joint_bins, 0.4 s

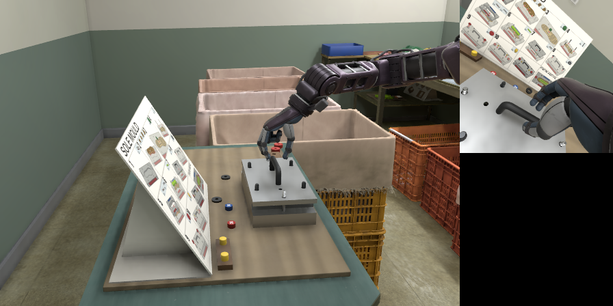R joints 57 65 -64 119 52 -61 48, 487 -203 133, 1 9 -100, 98 18 2, 28, tips 13 19 105, 20 59 105, 5 60 106, -8 33 55, -17 33 50. Torso joints 668. Base. Camera 367 758 483, 22 -91 -34, -97 -23 -2

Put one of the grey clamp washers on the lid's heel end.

130 126 129 128 128 122 129 88 128 127 128 128 129 128 128 128 128 128 128 128 128 128 128 128 128 128 128
